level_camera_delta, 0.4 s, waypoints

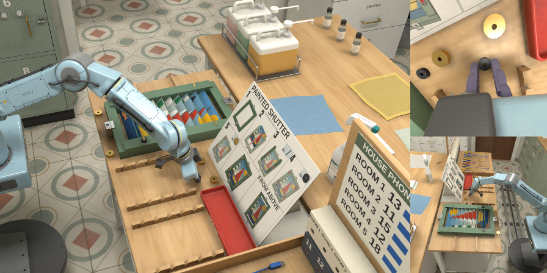R -11 1113 1050, 39 92 6, 18 -1 -98, 21. Base. Camera 1968, 1 67 74, 100 -2 0

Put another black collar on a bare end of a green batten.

R496468505500500500479 B500500500
